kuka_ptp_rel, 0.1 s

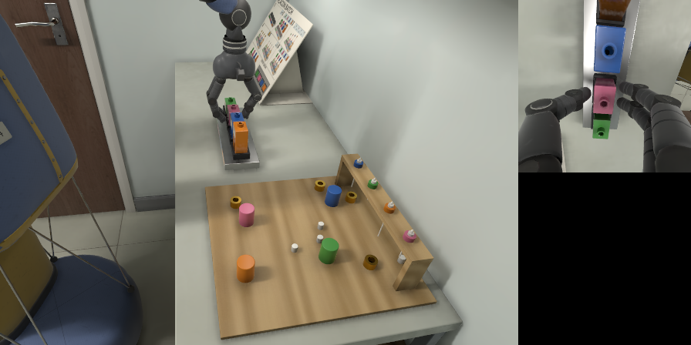R joints 139 -9 -121 100 -42 42 6, 609 264 68, -1 -1 -100, -95 -30 1, 46, tips 0 -35 176, 15 33 178, -15 33 178. Torso joints 465. Base. Camera 739 -586 531, -4 78 -62, 99 9 5

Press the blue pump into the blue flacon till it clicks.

PTP_REL {A1 0.67, A2 0.25, A3 0.32, A4 -0.29, A5 -0.35, A6 0.93, A7 -0.30}
GRIP(46.2)
